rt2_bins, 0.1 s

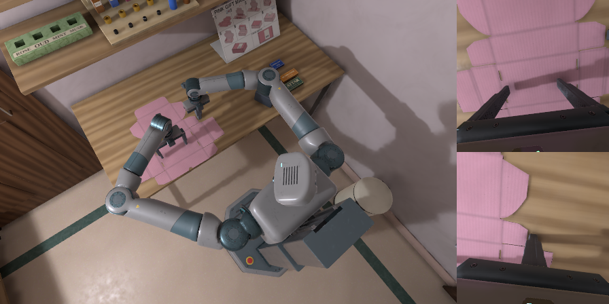R 687 -10 12, 0 0 -100, -7 -100 0, 0. L 602 208 28, 0 0 -100, -7 -100 0, 128. Base. Camera 41 302 1205, 30 -24 -92, -61 -79 1

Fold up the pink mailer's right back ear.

0 128 128 128 128 128 128 255 128 128 124 128 128 128 0 128 128 128
